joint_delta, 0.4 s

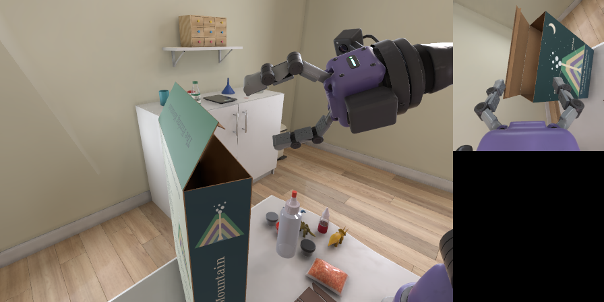R joints -18 -51 131 -15 32 -115, 230 138 358, 78 49 -38, -4 -58 -81, 82. Camera 68 338 439, 67 -61 -43, -67 -74 0

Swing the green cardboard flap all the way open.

R359489469560500638501
